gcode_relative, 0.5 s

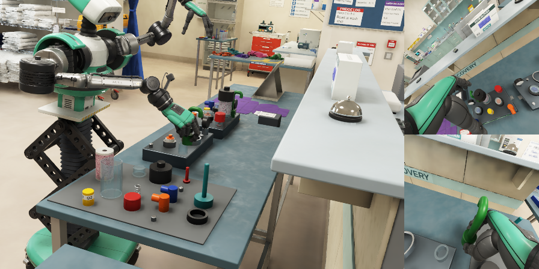R 537 -252 140, 8 38 -92, 98 -21 0, 27, tips 15 26 124, 24 68 125, 5 68 125, -10 42 56, -22 41 51. L 426 252 447, 0 1 -100, -100 0 0, 96, tips 15 12 123, 21 -106 124, 4 -106 125, -13 -107 122, -28 -104 102. Base. Camera 819 -1459 575, -18 93 -33, 97 21 8

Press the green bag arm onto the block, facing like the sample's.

T1 G91 G1 X-0.3 Y117.9 Z-4.0 A0.0 B0.0 C0.0 S12.4
T1 M100 (index) -1.1 -1.4 -0.2
T1 M100 (middle) 1.0 -0.5 -0.1
